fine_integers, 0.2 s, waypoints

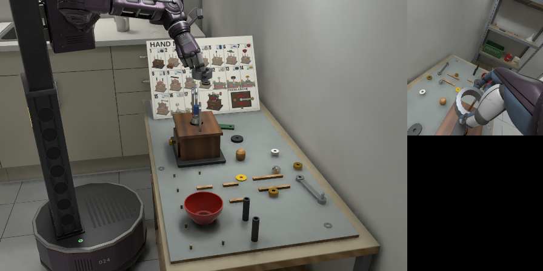R 313 -605 286, 36 -10 -93, -26 -97 0, 38, tips 13 3 104, 13 69 105, 5 38 52, -9 36 47, -18 35 42. Base. Camera -170 -1617 656, 39 80 -46, 90 -44 0
31348,-60524,28631,30123,-3928,5773,3800,1281,295,10436,1300,6884,10530,548,3827,5246,-884,3565,4728,-1850,3533,4236,0,0,0

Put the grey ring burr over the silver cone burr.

29668,-59634,27829,30207,-3994,5740,2301,1390,2544,10274,1483,4705,10143,550,3829,5238,-901,3586,4729,-1821,3535,4225,-12,-17,1
